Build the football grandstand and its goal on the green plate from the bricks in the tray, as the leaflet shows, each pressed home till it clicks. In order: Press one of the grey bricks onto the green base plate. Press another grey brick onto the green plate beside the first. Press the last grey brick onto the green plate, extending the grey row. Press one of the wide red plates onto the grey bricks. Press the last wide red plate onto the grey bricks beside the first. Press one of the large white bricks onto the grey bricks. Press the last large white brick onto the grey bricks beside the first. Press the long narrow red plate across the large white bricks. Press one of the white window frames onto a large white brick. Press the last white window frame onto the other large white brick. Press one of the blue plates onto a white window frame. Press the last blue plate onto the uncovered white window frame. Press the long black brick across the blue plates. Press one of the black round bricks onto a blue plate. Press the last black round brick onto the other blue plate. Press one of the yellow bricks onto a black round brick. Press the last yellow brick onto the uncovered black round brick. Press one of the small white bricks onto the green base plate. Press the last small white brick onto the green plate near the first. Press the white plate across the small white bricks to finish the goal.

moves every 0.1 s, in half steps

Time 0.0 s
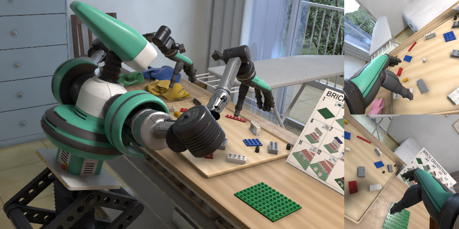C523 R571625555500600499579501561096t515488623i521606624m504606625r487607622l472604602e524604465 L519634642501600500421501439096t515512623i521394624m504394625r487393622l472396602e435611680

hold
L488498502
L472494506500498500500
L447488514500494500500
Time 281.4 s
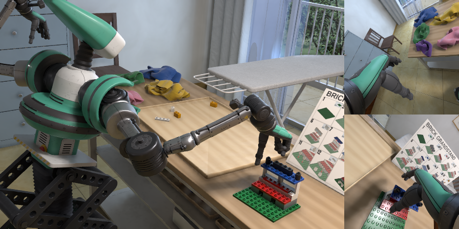C523 R587655533504600500578497562096t516490624i521603625m506602626r490540566l479539559e492637496 L358611703500600500465500406096t515512623i521394624m504394625r487393622l472396602e311630649

hold
R495496504500498500500t499505501i501497500m500495500
R486488514t499511501i500491500m500488500
R473482530t500515501i500490500m500488500
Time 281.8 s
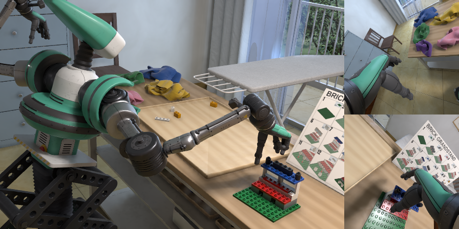C523 R586654534504600500578497563090t515494624i523598627m506599625r490540566l479539559e492637495 L358611703500600500465500406096t515512623i521394624m504394625r487393622l472396602e311630649

R457482549501498502500t500513500i500493499m500488500
R444486567499496503500t500511500i500492499m500488500e487506494
R437492582t500513500i500489500m500488500e490508497
R438494590500496500500t500513500i500489500m500488500e496504500
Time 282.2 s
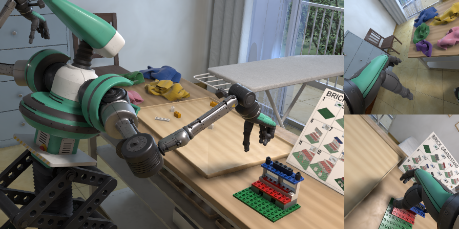C523 R575650547504600500576497564060t515510624i523586625m506584625r490540566l479539560e489638494 L358611703500600500465500406096t515512623i521394624m504394625r487393622l472396602e311630648

R442502593501494502500t500511500i500488500m500488500
R449498597t500509500i500488500m500490500
R455500599501496502500t500502500i500495500m500495500
R459502599501494502500t500502500i500495500m500497500
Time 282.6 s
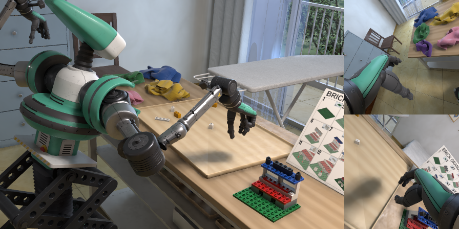C523 R564651567503600500574498567035t515521625i523572626m506571625r490540566l479539560e491637495 L358611703500600500465500406096t515512623i521394624m504394625r487393622l472396602e312630649

R465504604501494502500i500498500
R470506606501496502500t500507499i500495499m500496499r500500499l500500499
R475506606501496502500t500502500i500499500m500499500r500500501l501500500
R479506607500494500500m500501500r500500501
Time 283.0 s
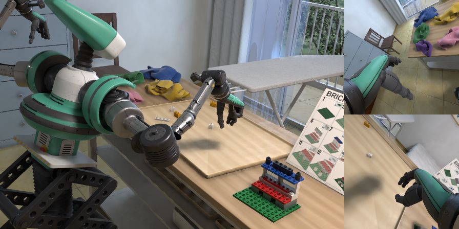C523 R558652589502600500572499569028t515525624i523569625m506568625r490540565l479539559e503632501 L358611703500600500465500406096t515512623i521394624m504394625r487393622l472396602e312630649

R483506607500494500500l500500501
R488508608
R492508608503496501500
R495508609503494501500e564482578
